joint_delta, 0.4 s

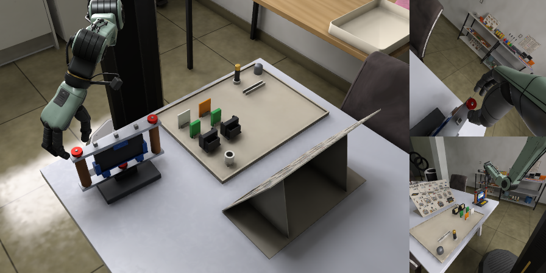R joints -3 19 94 -25 -85 40, 683 -44 974, 0 0 -100, 74 -67 0, 50, tips 19 22 148, 30 90 150, 8 91 150, -13 48 79. Torso joints 760. Base. Camera 1455 265 1778, -70 3 -71, 4 100 1

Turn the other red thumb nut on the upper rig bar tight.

R493496517504492488493t500504500i500496500m500495500r500500500
